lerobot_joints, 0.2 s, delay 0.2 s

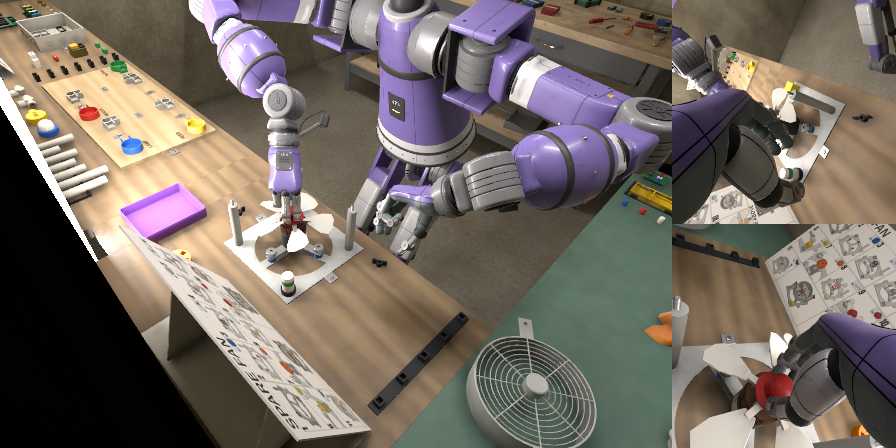R joints 124 24 -121 119 50 -41 69, 423 42 114, 0 0 -100, 68 73 -1, 21, tips 16 29 124, 24 65 125, 5 64 125, -10 43 56. L joints 97 88 -78 114 126 -65 -100, 391 283 193, 39 -13 -91, 32 95 0, 39, tips 15 -20 124, 24 -74 125, 6 -74 125, -10 -40 66. Torso joints 472. Base. Camera 841 566 727, -52 -49 -70, -72 70 4
{"right_j1.pos": 124.4, "right_j2.pos": 24.4, "right_j3.pos": -120.9, "right_j4.pos": 118.9, "right_j5.pos": 49.9, "right_j6.pos": -41.1, "right_j7.pos": 69.4, "right_grip.pos": 22, "right_thumb_x.pos": 16.4, "right_thumb_y.pos": 28.7, "right_thumb_z.pos": 124.0, "right_index_x.pos": 24.3, "right_index_y.pos": 64.8, "right_index_z.pos": 125.3, "right_middle_x.pos": 5.4, "right_middle_y.pos": 64.2, "right_middle_z.pos": 124.8, "right_ring_x.pos": -10.4, "right_ring_y.pos": 43.2, "right_ring_z.pos": 56.0, "left_j1.pos": 97.0, "left_j2.pos": 88.1, "left_j3.pos": -78.4, "left_j4.pos": 114.2, "left_j5.pos": 126.5, "left_j6.pos": -64.6, "left_j7.pos": -100.0, "left_grip.pos": 40, "left_thumb_x.pos": 15.4, "left_thumb_y.pos": -20.0, "left_thumb_z.pos": 124.3, "left_index_x.pos": 24.1, "left_index_y.pos": -73.6, "left_index_z.pos": 125.5, "left_middle_x.pos": 6.0, "left_middle_y.pos": -74.0, "left_middle_z.pos": 125.0, "left_ring_x.pos": -10.3, "left_ring_y.pos": -40.4, "left_ring_z.pos": 65.9, "t1.pos": 472.1, "forward.pos": 0.0, "left.pos": 0.0, "turn_left.pos": 0.0}

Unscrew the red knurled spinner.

{"right_j1.pos": 136.3, "right_j2.pos": 16.7, "right_j3.pos": -138.2, "right_j4.pos": 111.4, "right_j5.pos": 83.3, "right_j6.pos": -9.1, "right_j7.pos": 25.6, "right_grip.pos": 6, "right_thumb_x.pos": 16.9, "right_thumb_y.pos": 56.8, "right_thumb_z.pos": 113.0, "right_index_x.pos": 22.1, "right_index_y.pos": 49.3, "right_index_z.pos": 120.1, "right_middle_x.pos": 5.4, "right_middle_y.pos": 51.4, "right_middle_z.pos": 118.8, "right_ring_x.pos": -10.4, "right_ring_y.pos": 43.4, "right_ring_z.pos": 56.3, "left_j1.pos": 96.6, "left_j2.pos": 87.9, "left_j3.pos": -78.8, "left_j4.pos": 114.0, "left_j5.pos": 126.3, "left_j6.pos": -64.3, "left_j7.pos": -100.3, "left_grip.pos": 41, "left_thumb_x.pos": 15.4, "left_thumb_y.pos": -20.2, "left_thumb_z.pos": 124.3, "left_index_x.pos": 24.0, "left_index_y.pos": -73.0, "left_index_z.pos": 125.4, "left_middle_x.pos": 6.0, "left_middle_y.pos": -74.0, "left_middle_z.pos": 124.9, "left_ring_x.pos": -10.3, "left_ring_y.pos": -40.3, "left_ring_z.pos": 66.0, "t1.pos": 474.5, "forward.pos": -0.2, "left.pos": -0.1, "turn_left.pos": 0.0}
